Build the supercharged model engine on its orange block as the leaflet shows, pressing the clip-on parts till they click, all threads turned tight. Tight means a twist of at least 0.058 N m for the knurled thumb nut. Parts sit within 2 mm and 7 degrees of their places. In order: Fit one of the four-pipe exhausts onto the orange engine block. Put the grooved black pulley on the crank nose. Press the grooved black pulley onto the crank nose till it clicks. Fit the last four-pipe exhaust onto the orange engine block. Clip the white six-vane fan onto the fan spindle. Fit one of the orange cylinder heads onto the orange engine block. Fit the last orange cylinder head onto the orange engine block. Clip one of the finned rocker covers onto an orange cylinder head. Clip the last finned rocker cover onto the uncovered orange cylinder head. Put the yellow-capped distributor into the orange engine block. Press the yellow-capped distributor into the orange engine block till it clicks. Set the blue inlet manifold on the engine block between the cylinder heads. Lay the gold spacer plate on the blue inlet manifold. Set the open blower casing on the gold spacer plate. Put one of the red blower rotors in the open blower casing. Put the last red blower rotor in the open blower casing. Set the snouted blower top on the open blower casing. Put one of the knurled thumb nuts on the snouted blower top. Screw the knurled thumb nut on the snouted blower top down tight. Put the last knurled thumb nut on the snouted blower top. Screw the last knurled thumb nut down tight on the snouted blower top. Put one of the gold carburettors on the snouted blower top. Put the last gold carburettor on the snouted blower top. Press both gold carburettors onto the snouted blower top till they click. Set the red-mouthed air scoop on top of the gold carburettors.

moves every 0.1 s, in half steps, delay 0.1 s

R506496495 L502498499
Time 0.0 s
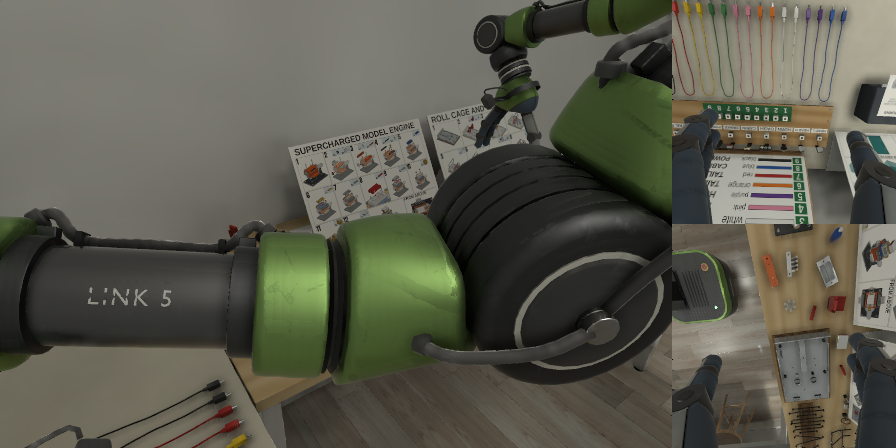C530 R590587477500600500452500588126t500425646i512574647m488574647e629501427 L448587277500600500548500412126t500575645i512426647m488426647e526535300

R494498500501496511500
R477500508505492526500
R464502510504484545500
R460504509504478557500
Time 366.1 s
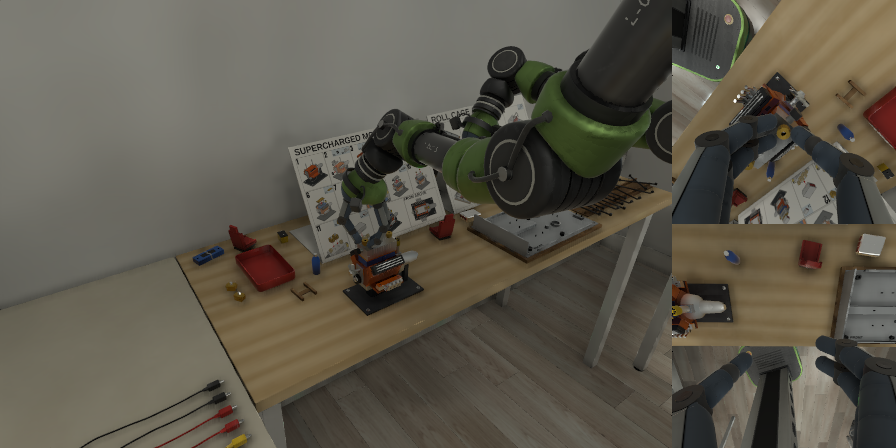C530 R573604474500600500580500560065t500458645i512540646m488540646e634556412 L511621445502600500403502526015t500516645i512484646m488485646e554547359

L499496498499352504500t500501500m500499500
L499496498499352502500t500500501
L499496496501352502500m500503499
L500496494504352501500m500505499
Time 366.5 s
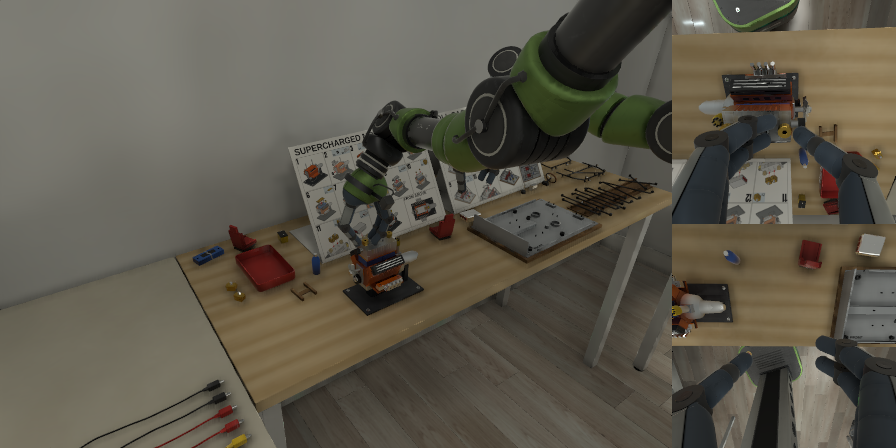C530 R573604474500600500580500560065t500458645i512540646m488540646e634556412 L511621446500600502413501450019t500518645i512484646m488481647e551539373

L501494490508352500500m500502500
L503494490511352499500i500499501
L503496490511352497500i500498501
L504496493510352493500
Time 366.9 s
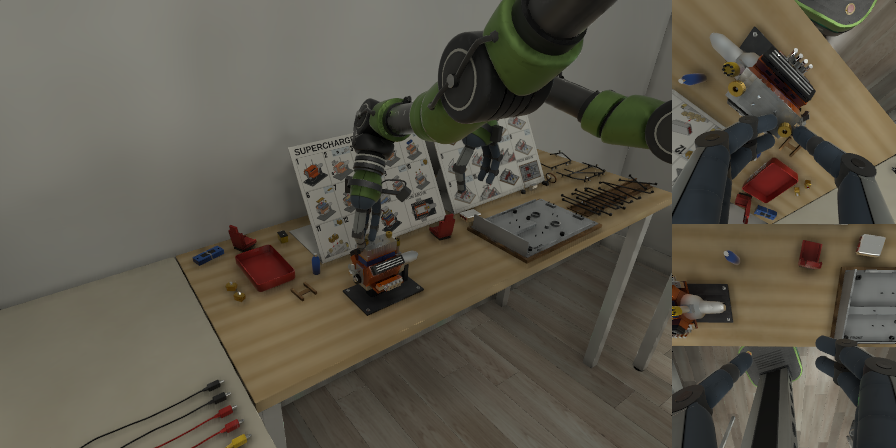C530 R573604474500600500580500560065t500458645i512540646m488540646e634556412 L511621445496600507483506402017t500518646i512485646m488484647e544527385

L504494493511352491500
L504496495508352488500
L504496495504352487500
L501498496498352485500
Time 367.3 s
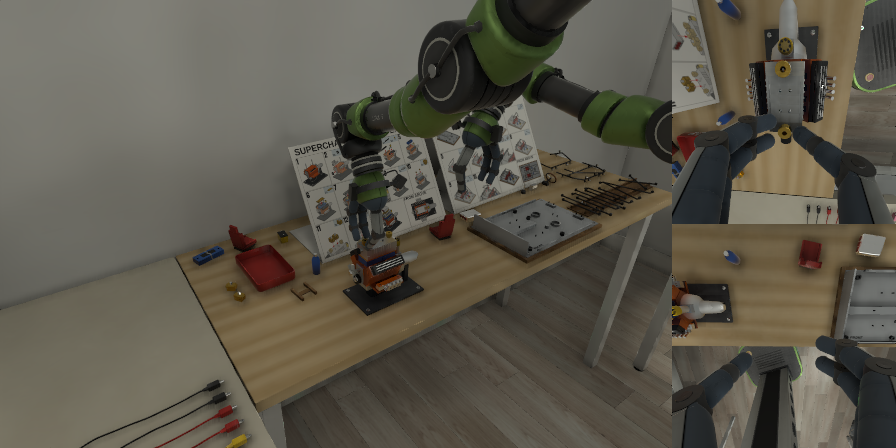C530 R573604474500600500580500560065t500458645i512540646m488540646e634556412 L511621445494599508550510414017t500518646i512484646m488484647e539526385

L502498499494352484500
L502496501494352486500
L502496501493352488500
L502496499495352490500
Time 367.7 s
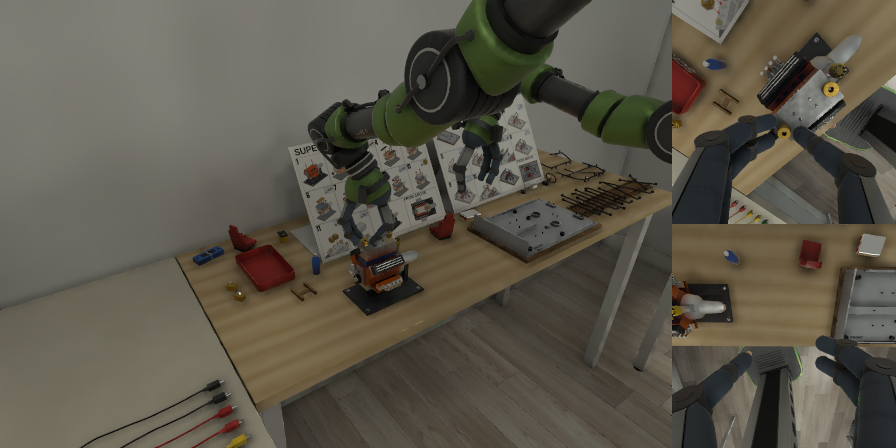C530 R573604474500600500580500560065t500458645i512540646m488540646e634556412 L511620446497600502597504474017t500518646i512484646m488484647e535528381

L502496499498352493500
L502496501501352496500
L502498499502352499500
L502500499504352499500
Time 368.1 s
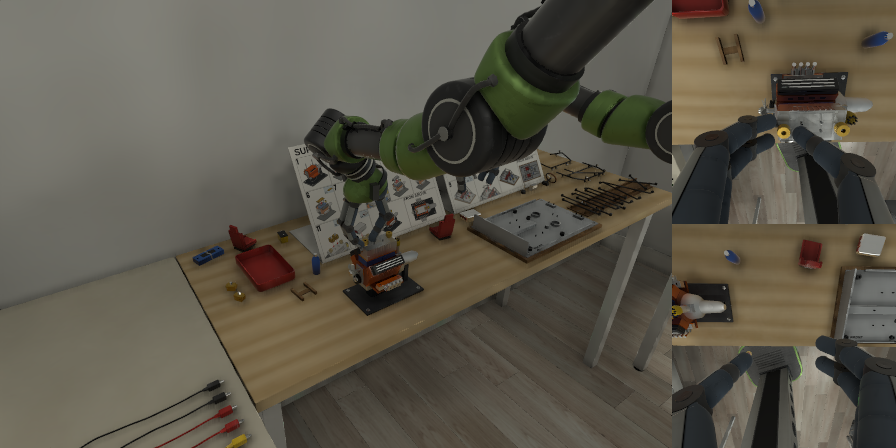C530 R573604474500600500580500560065t500458645i512540646m488540646e634556412 L511620445499600498587501550017t500517646i512484646m488484647e539538369

L502504501504354501500
L502504501504384499500
L502502501504426501500t500501500
hold
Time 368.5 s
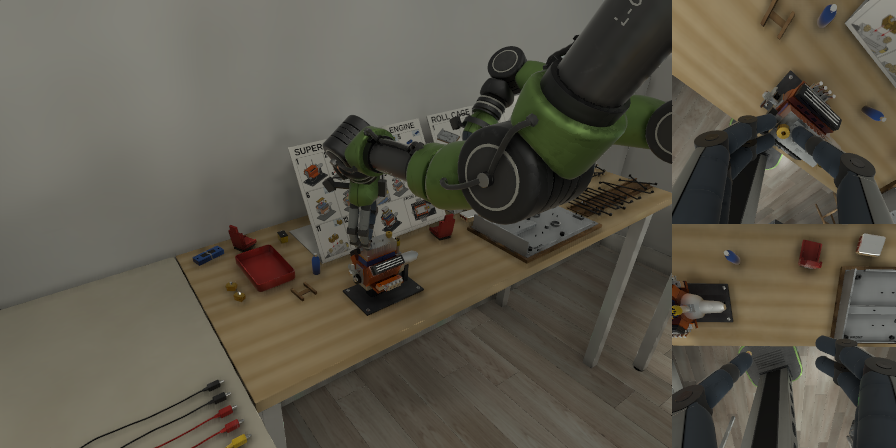C530 R573603474500600500580500560065t500458645i512540646m488540646e634556412 L511621445501600499533501595016t500517646i512484646m488484647e547546357

hold
L501500498502496501500
hold
hold
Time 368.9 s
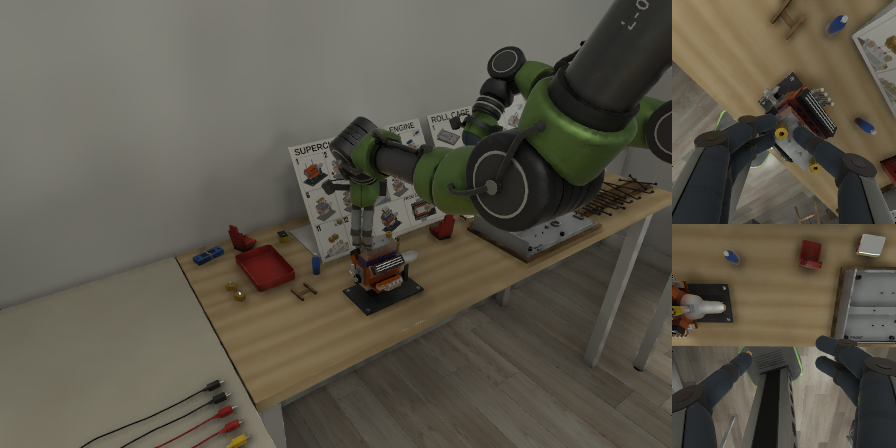C530 R573604474500600500580500560065t500458645i512540646m488540646e634556412 L511621446501600500523500597017t500518646i512484646m488484647e549548355

L499500498t500498500i500501500m500502500
L500502500499500502500t500495500i500505500m500505500
Lt500495500m500505500
L500502500499508502500t500495500i500505500m500505500
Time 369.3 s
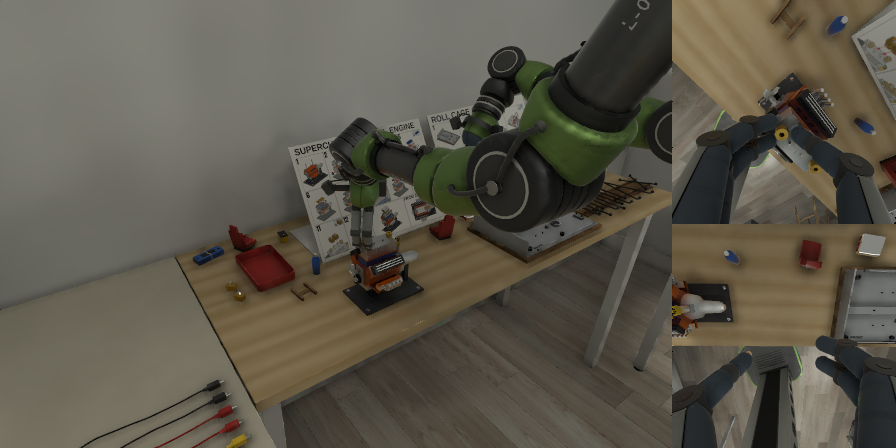C530 R573604474500600500580500560065t500458645i512540646m488540646e634556412 L511621446500600500523500597011t500515646i512486647m488486647e549548355

L501500498500544500500t500495500i500505500m500505500
L503498497500586500500t500495500i500505500m500501500
L503498497500620500500t500500499i500505500
L505498497501638498500t500500499i500505500
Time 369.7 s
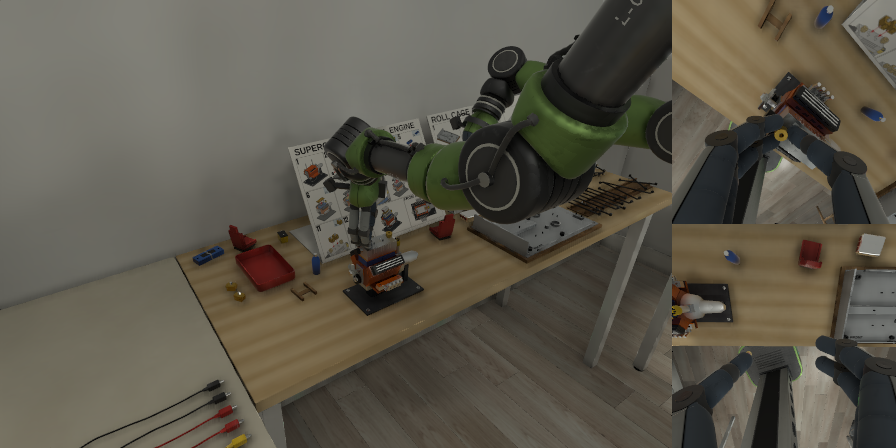C530 R573604474500600500580500560065t500458645i512540646m488540646e634556412 L511621446499600499546501589004t500511646i512491647m488489647e547546357

L506498495501646498500t500495498i500502499m500505498
L506498493501648498500t500492497i500503497m500508497
L507498492502648501500t500494498i500501498m500506498
L505498489504648501500t500494498i500501499m500506498
